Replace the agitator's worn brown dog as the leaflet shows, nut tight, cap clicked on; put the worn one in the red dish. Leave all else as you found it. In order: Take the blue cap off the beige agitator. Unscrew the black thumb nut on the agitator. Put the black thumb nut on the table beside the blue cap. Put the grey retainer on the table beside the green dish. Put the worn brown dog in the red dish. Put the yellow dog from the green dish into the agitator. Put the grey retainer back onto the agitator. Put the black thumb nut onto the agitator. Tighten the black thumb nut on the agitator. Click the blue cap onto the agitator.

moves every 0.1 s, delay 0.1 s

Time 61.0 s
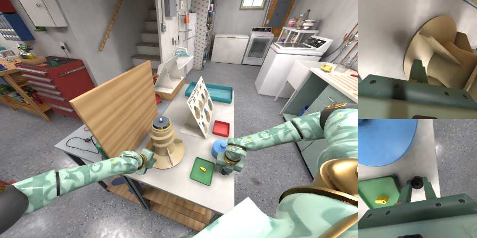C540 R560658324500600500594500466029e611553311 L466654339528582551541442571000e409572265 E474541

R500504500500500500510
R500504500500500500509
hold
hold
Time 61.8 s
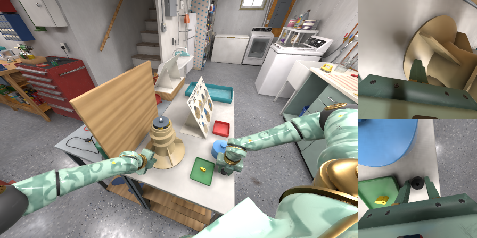C541 R560657324500600500594500466038e611553310 L466654338528582550541442571000e409572264 E474541

R497465501
R492454504
R485446507
R476445510
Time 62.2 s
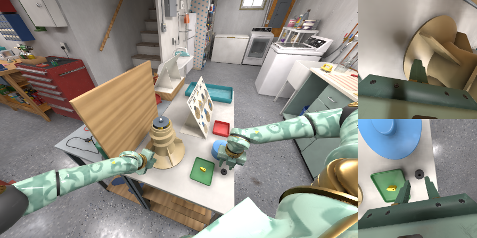C540 R558641325500600500594500466038e615548306 L466654339528582551541442571000e409572264 E474541

R469446513500500500500
R464450515
R460453517e473485529
R456456519
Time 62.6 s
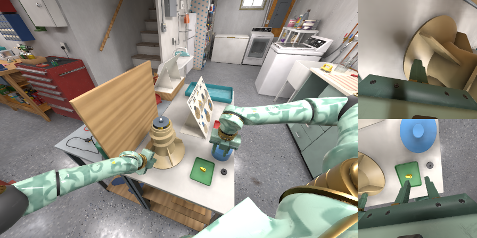C540 R545620331500600500594500466038e613544309 L466654339528582551541442571000e409572264 E474541

R454458521
R453462520
R451463521
R450466522
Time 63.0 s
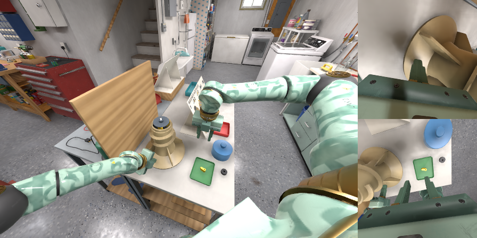C541 R526603339500600500594500466038e598537322 L466654338528582550541442571000e409572264 E474541

R449469522
R447471523
R447474523
R448478523
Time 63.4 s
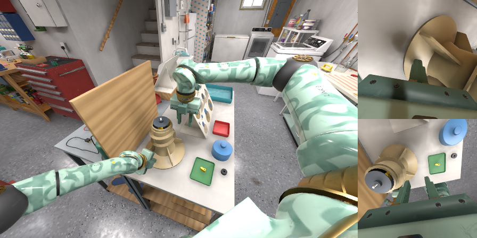C541 R504590348500600500594500466038e577530331 L466654338528582550541442571000e409572264 E474541

R450484521
R456491519
R464498516
R475508512
